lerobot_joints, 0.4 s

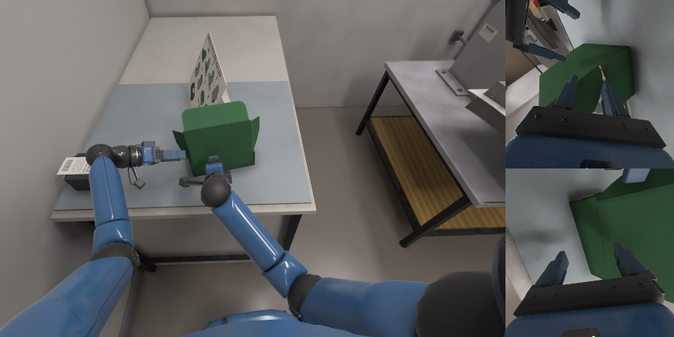R joints -37 13 99 -27 -69 123, 590 54 103, 76 5 -64, 64 4 77, 85. L joints 16 30 70 65 -93 -29, 649 172 134, 27 -86 -43, 49 51 -71, 45. Torso joints 726. Base. Camera 103 -10 763, 59 -7 -80, -12 -99 0
{"right_j1.pos": -37.3, "right_j2.pos": 13.0, "right_j3.pos": 98.6, "right_j4.pos": -26.7, "right_j5.pos": -68.9, "right_j6.pos": 123.2, "right_grip.pos": 90, "left_j1.pos": 16.3, "left_j2.pos": 29.5, "left_j3.pos": 70.4, "left_j4.pos": 64.6, "left_j5.pos": -93.3, "left_j6.pos": -28.8, "left_grip.pos": 48, "t1.pos": 726.0, "forward.pos": 0.0, "left.pos": 0.0, "turn_left.pos": 0.0}

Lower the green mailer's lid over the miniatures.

{"right_j1.pos": -37.2, "right_j2.pos": 12.9, "right_j3.pos": 98.6, "right_j4.pos": -26.6, "right_j5.pos": -68.9, "right_j6.pos": 123.2, "right_grip.pos": 90, "left_j1.pos": 15.9, "left_j2.pos": 34.9, "left_j3.pos": 74.4, "left_j4.pos": 55.1, "left_j5.pos": -94.0, "left_j6.pos": -19.3, "left_grip.pos": 6, "t1.pos": 726.0, "forward.pos": -0.1, "left.pos": 0.1, "turn_left.pos": 0.0}
